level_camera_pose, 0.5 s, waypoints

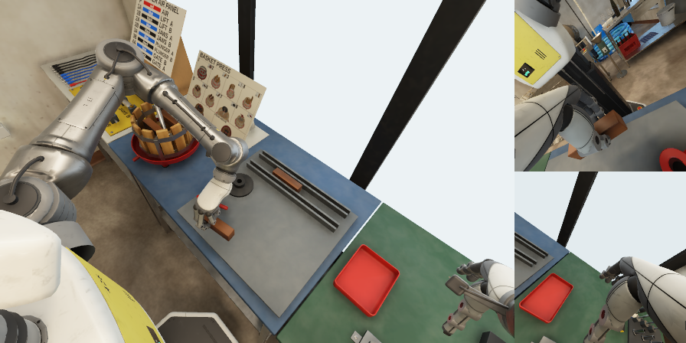R 378 476 110, 0 100 0, 71 0 70, 104, tips 9 -10 133, 25 112 135, 7 113 135, -11 113 131. L -123 683 374, 0 99 -12, 55 10 83, 24, tips 15 -29 134, 25 -69 135, 7 -70 135, -11 -44 64. Base. Camera 782, 3 77 64, 100 -3 0
R595619278500600500571500570104t500500500i500500500m500500500r500500500 L469671344500599488555510583024t500500500i500500500m500500500r500500500 B500500500

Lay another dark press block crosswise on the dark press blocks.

R594619278500600500571500570104 L454660367504599490521509597010t503474491i498513496m499512495r500498496
